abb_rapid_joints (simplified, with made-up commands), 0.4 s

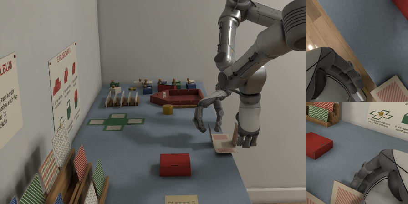R joints 106 52 -113 118 -143 34 -54, 569 -45 62, -2 42 -91, 99 13 4, 31, tips 15 27 134, 25 74 135, 7 74 135, -12 75 132. L joints 106 59 -115 116 -76 50 -23, 482 100 77, 1 -69 -72, 1 -72 69, 21, tips 15 -32 134, 25 -70 135, 7 -69 135, -11 -70 131. Torso joints 628. Base. Camera 736 1537 591, 2 -97 -26, -100 -2 -3
T_ROB_R: MoveAbsJ [105.5,51.7,-113.4,118.0,-143.0,34.1,-54.4], v10, fine, tool0;
T_ROB_R: g_MoveTo 30.8;
T_ROB_R: Set_thumb [14.7,27.0,134.3];
T_ROB_R: Set_index [25.3,73.8,135.1];
T_ROB_R: Set_middle [7.0,74.2,135.5];
T_ROB_R: Set_ring [-11.9,74.6,131.5];
T_ROB_L: MoveAbsJ [105.7,59.0,-115.0,116.0,-75.5,49.6,-23.4], v10, fine, tool0;
T_ROB_L: g_MoveTo 21.4;
T_ROB_L: Set_thumb [15.5,-31.9,134.0];
T_ROB_L: Set_index [24.9,-69.5,135.1];
T_ROB_L: Set_middle [6.9,-69.4,135.4];
T_ROB_L: Set_ring [-11.2,-69.9,131.0];
Set_torso [627.7];
Set_base [0.0,0.0,0.0];

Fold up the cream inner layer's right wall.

T_ROB_R: MoveAbsJ [94.4,51.8,-106.4,125.4,-159.1,53.6,-45.0], v150, fine, tool0;
T_ROB_R: Set_thumb [14.4,26.7,134.4];
T_ROB_L: MoveAbsJ [100.5,54.4,-116.9,113.9,-81.4,44.0,-20.0], v150, fine, tool0;
T_ROB_L: g_MoveTo 21.9;
T_ROB_L: Set_thumb [15.3,-31.0,134.3];
T_ROB_L: Set_index [24.5,-69.3,135.1];
T_ROB_L: Set_middle [7.0,-69.9,135.3];
Set_torso [626.4];
